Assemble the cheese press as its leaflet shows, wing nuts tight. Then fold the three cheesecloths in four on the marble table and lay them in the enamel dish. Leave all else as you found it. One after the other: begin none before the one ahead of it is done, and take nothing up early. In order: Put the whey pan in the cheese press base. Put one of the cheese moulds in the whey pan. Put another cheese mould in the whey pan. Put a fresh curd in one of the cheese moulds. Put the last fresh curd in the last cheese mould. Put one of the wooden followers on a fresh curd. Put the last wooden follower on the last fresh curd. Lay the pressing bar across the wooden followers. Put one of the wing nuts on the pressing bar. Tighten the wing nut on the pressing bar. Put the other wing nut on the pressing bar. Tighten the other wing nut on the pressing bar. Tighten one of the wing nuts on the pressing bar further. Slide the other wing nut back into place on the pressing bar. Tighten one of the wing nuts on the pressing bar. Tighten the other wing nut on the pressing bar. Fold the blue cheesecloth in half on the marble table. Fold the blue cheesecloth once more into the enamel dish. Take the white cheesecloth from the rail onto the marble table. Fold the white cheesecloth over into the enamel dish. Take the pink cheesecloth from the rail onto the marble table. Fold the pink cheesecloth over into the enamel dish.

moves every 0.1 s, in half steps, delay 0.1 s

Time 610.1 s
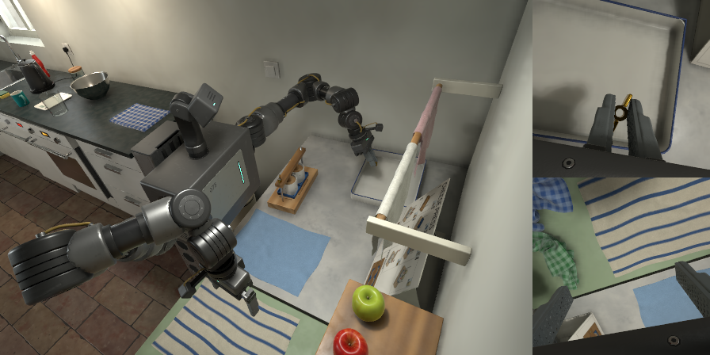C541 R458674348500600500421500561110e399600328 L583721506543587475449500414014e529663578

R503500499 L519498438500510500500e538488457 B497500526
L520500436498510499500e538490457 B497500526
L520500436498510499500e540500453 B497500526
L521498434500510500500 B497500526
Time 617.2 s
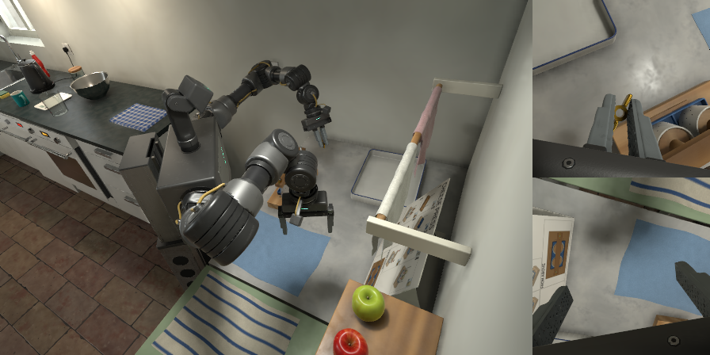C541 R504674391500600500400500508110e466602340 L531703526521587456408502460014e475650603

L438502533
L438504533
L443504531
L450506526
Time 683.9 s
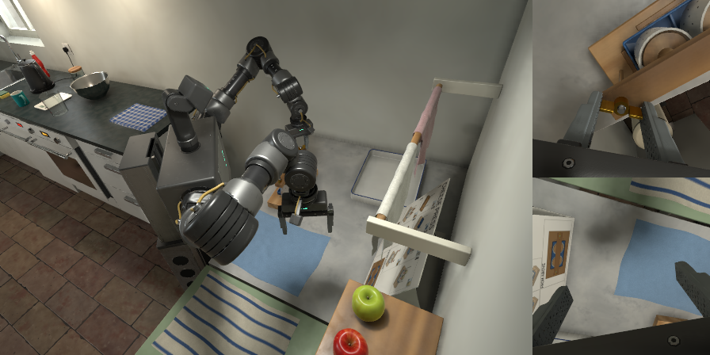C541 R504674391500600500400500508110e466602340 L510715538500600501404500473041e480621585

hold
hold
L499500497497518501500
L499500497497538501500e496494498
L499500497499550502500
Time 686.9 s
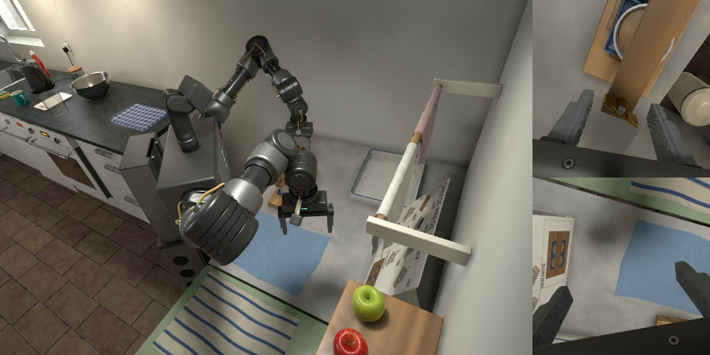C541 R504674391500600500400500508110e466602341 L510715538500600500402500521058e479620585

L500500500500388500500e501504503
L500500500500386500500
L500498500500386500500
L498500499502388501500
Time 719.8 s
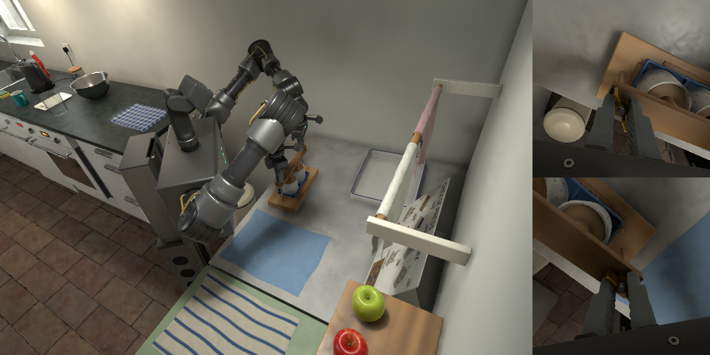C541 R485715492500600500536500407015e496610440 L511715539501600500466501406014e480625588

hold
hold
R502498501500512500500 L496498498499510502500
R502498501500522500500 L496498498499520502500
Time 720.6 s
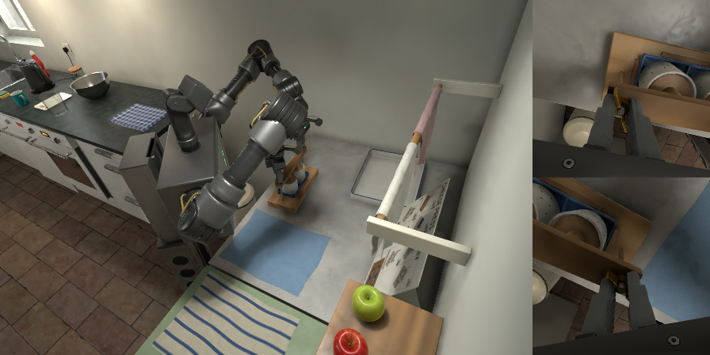C541 R485715492500600500515500401014e497611440 L511715539501600500447500415014e480625588

hold
hold
R503498499500514500500 L498498499501514503500
R503500499500526500500 L498498499501528503500
R503500499500536500500 L498498499501536503500e499494497
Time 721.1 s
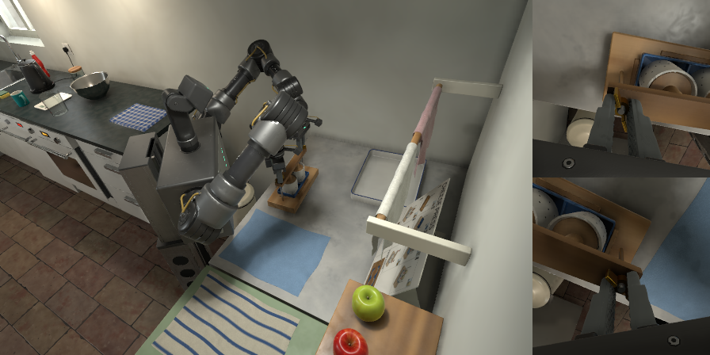C541 R485715492500600500512500401015e498611440 L511715539501600500446501416014e480625588

R503500499501540498500 L496498500500538500500
R503500499501540498500e500500500 L496498500500536500500
R503500499500540500500 L496498500500536500500
R502498501500526500500 L496498500499524502500
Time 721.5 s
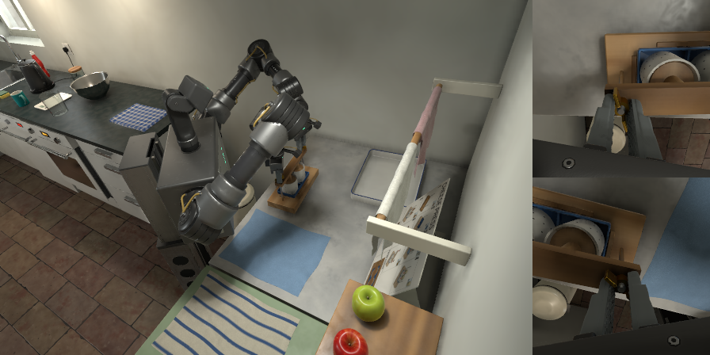C541 R485715492500600500487500401015e498612440 L511715539501600500426501433014e480625587

hold
hold
R503500499501518498500 L496498500502516501500
R503500499501530498500 L496498500502530501500
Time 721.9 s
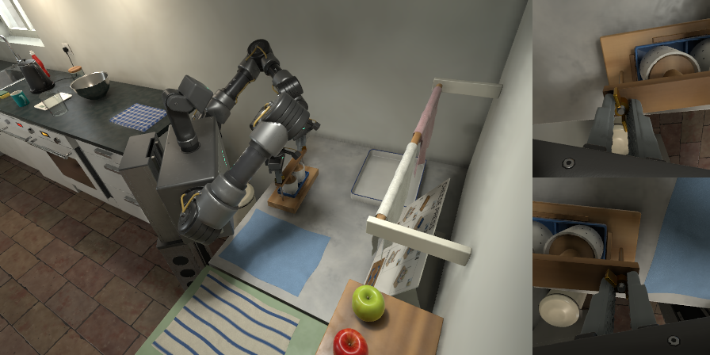C541 R485715492500600500481500402015e498612440 L511715539501600500422501438014e480625588

R503500499500536500500 L496498500502536501500e498492495
R503500499500542500500 L496498500499538502500
R502498501501540498500 L496498500499536502500
R502500501499534497500 L496498500501536503500
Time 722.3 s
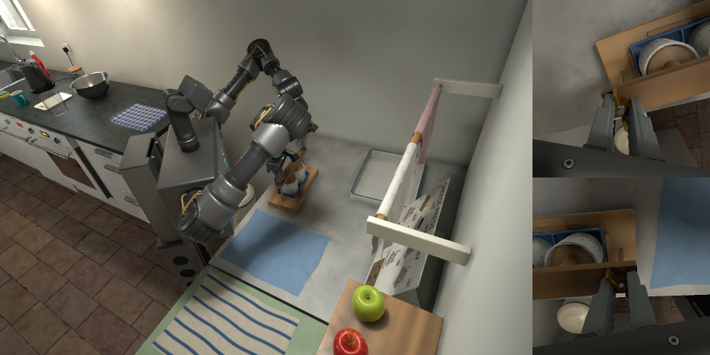C541 R485715492499600501459500409015e500613439 L511715539501600500411501455015e480624587

R503500499499526497500 L496498500502530501500
hold
hold
hold
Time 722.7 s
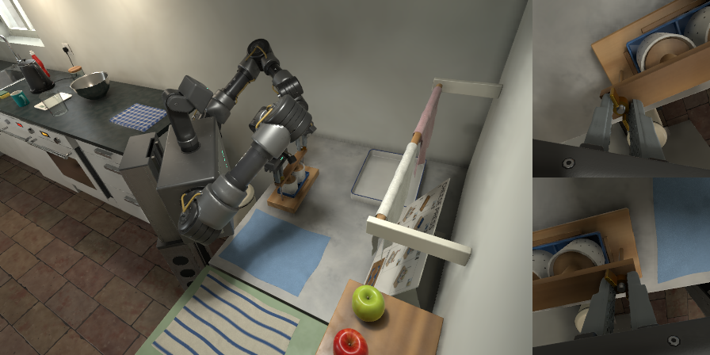C541 R484715492500600500448500414015e500614439 L511715539501600500406501465018e480624587

R505500498500518500500 L493498501499508502500
R505500498500532500500 L493498501499504502500
R505500498498540499500 L493498501502500501500
R505500498498542499500 L493498501502498501500
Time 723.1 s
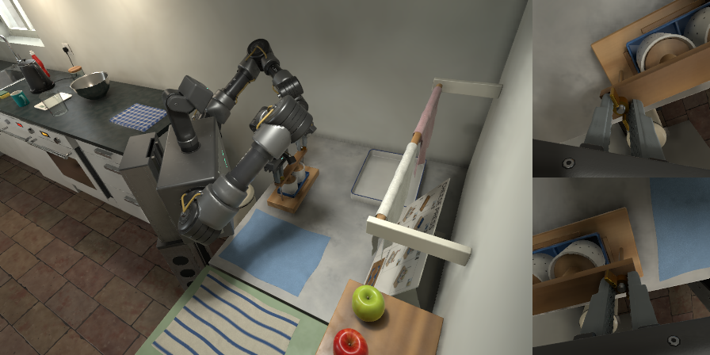C541 R484715492499600501440500420017e500615439 L512715539501600500407501464017e480624587

R504500497501532498500
R504500497501520498500e498496499
hold
hold
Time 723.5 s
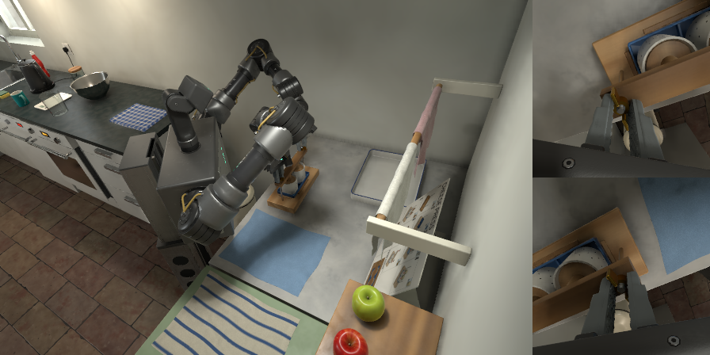C541 R484715492499600501429500430014e501614439 L511715539501600500408501461017e480624587

hold
R505500498499516497500 L496498500
R505500498499528497500
R505498498499536497500
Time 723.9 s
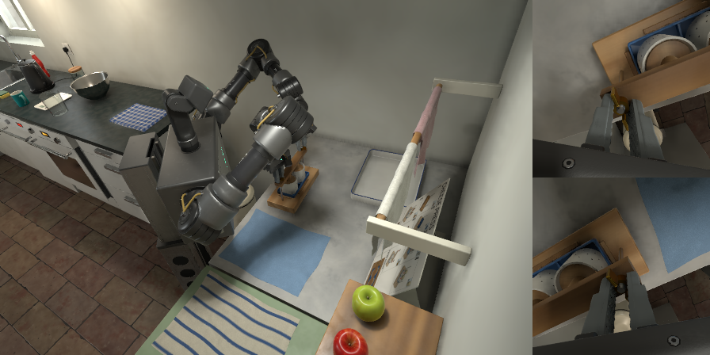C541 R484715492499600500426500432014e501615439 L511715539501600500408501460016e480624587

R504500500500536500500
R505500498500528500500
hold
hold
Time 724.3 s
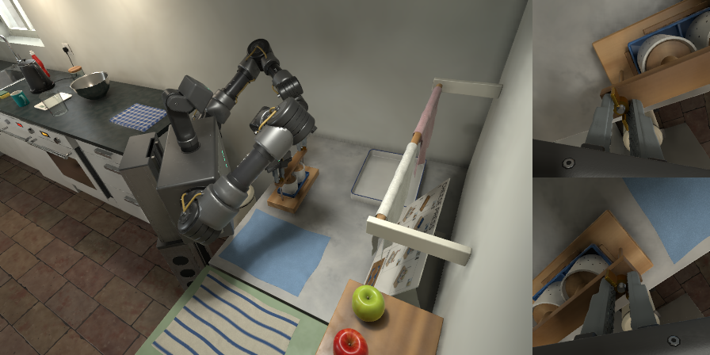C541 R484715492499600501415500448015e502616439 L511715539501600500408501460016e480624587

R505500498499520497500
R505500498499532497500
R505498498499538497500
R505500498499538497500
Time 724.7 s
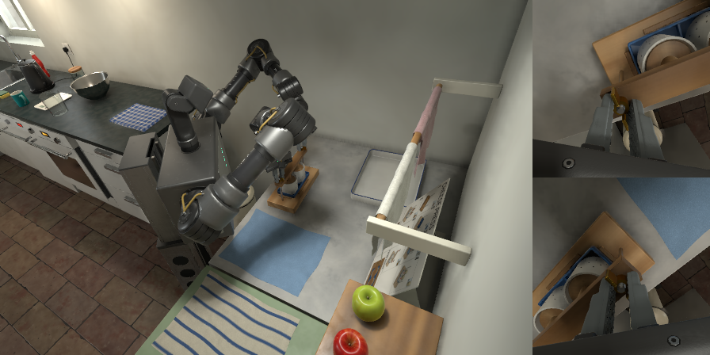C541 R484715492499600501410500457016e502616439 L511715539501600500408501460016e480624587

R505500498498532499500
hold
hold
R505500498499520497500
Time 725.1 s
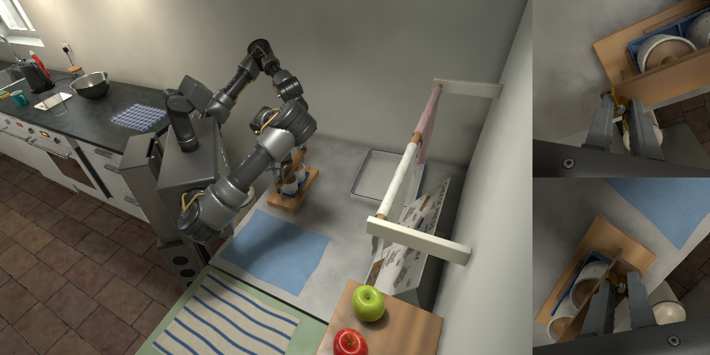C541 R484715492499600500405499470015e503617439 L511715539501600500408501460016e480624587

R505498498499532497500
R505500498499538497500e500500500
R505500498498540499500
R504500500500532500500
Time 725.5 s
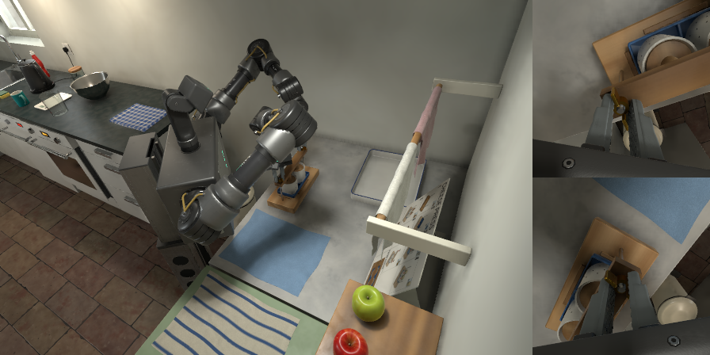C541 R484715492500600500401500485017e503617439 L512715538501600500408501461016e480624587

hold
hold
hold
R505500498499518497500
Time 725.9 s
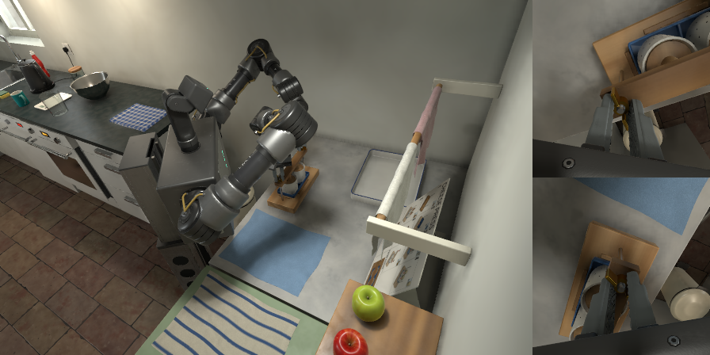C541 R484715492499600501400499495014e503618438 L511715539501600500408501460016e480624587

R505500498499532497500
R505500498498540499500
R505498498498540499500
R505500498500528500500
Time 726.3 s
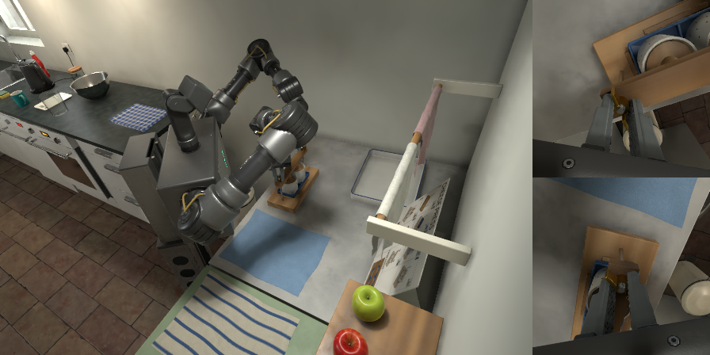C541 R484715492499600500400499509015e504619439 L511715539501600500408501460016e480624587

hold
hold
hold
R505498498499518497500
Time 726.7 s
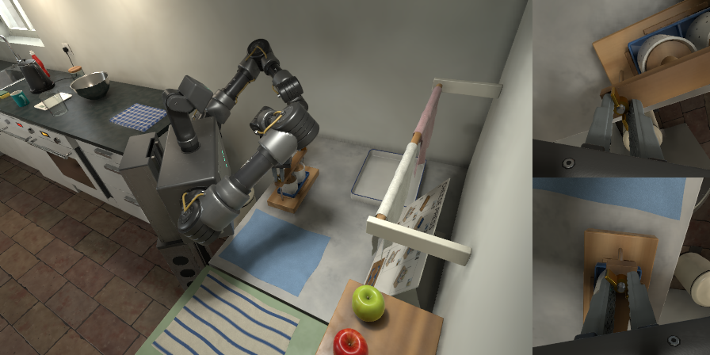C541 R484715492499600501402499519015e504620438 L511715539501600500408501460016e480624587

R505498498499530497500
R505500498498538499500e499498502
R505500498498542499500
R505500498498530499500
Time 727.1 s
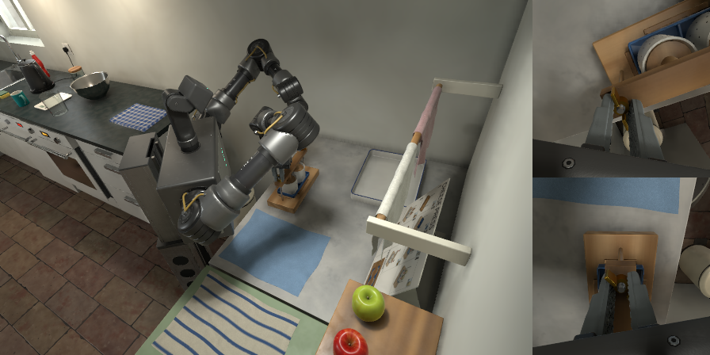C541 R484715492499600501407499535015e504619438 L511715539501600500408501460016e480624587

hold
hold
R505500498498498499510 L495498502501500503500
R505500498499490497540 L495498502501496503500
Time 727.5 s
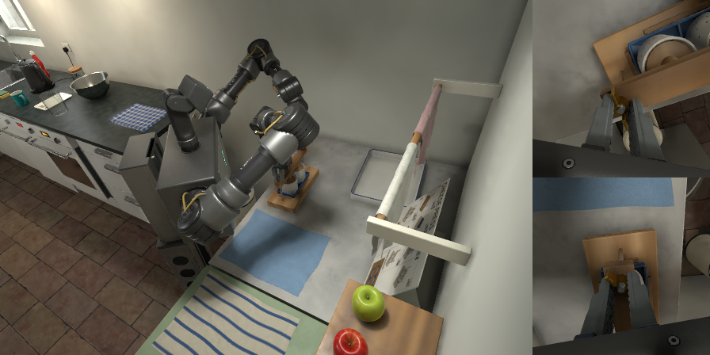C541 R484715492499600501409499542015e505620438 L511715539501600500408501460016e480624587

hold
R500500500500498500500 L496500500
hold
hold
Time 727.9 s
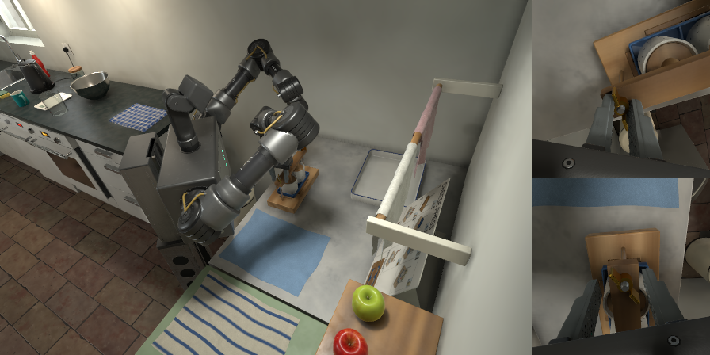C541 R485715492500600500407500538055e504619438 L511715539501600500410501457015e480624587

hold
R498498499500498500500
R498498499500488500500
R498498499500472500500
R500500500500440500500
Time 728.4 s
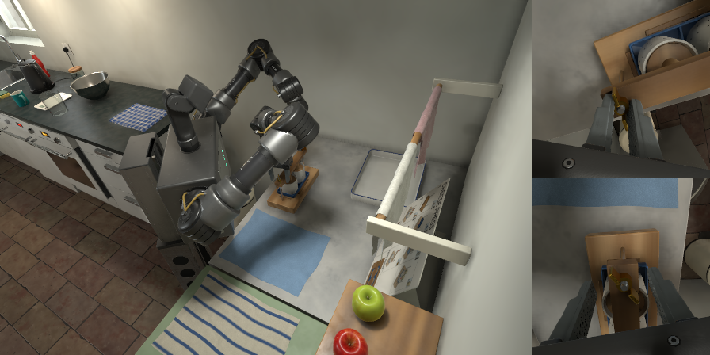C541 R485715492500600500406500533055e504619438 L511715538501600500410501457015e480624587

R500500500500410500500
R498500499500394500500e485480503
R498500499500390500500
R497498501501390498500 L495500502500504500500
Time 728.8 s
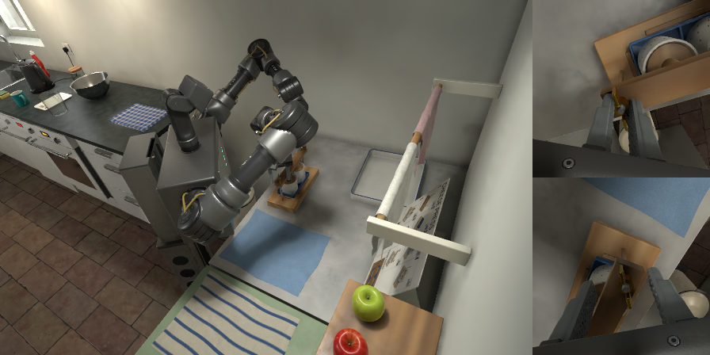C541 R485715492500600500404500473055e502616439 L511715538501600500410501457015e480624587

R500498500501390498500
R500500500500388500500e485482503
R498500499500388500500
R497498501500390500500
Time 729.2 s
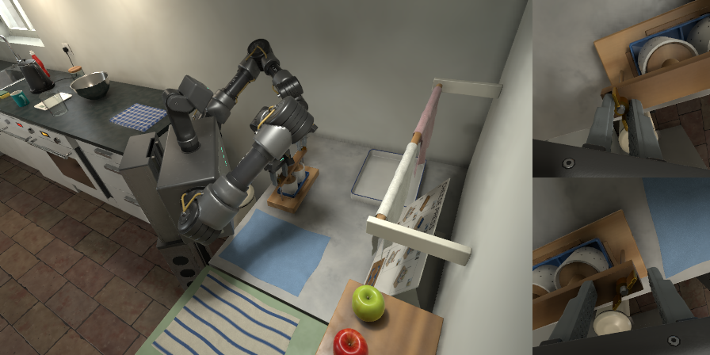C541 R485715492500600500442500418055e500614439 L511715538501600500410501456015e480624587

R497498501500390500500
R500500500500390500500e481482506
R500500500500390500500
R498498499501388498500
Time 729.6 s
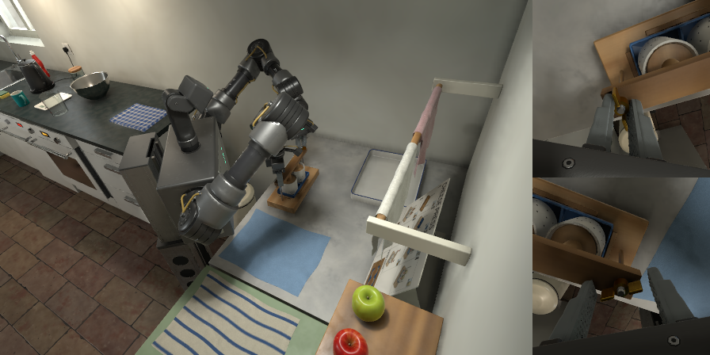C541 R485715492500600500524500403055e496610440 L511715538501600500410501456015e480624587

R497498501501390498500
R498500499500402500500
R500500500500416500489e486486504
R500500500500438500500
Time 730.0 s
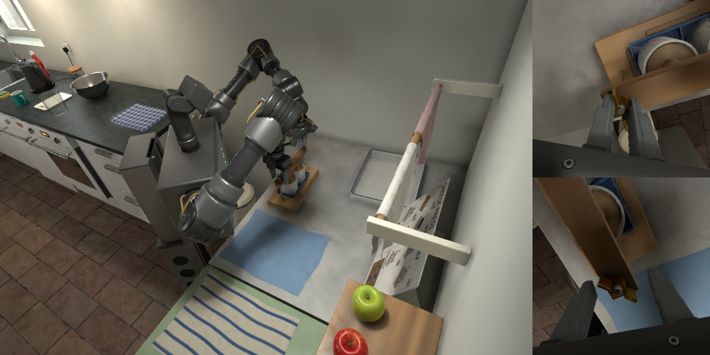C541 R485715492500600500582500443055e494607441 L511715539501600500410501456015e480624587

R499498502500458500500
R497500501500480500500
hold
hold
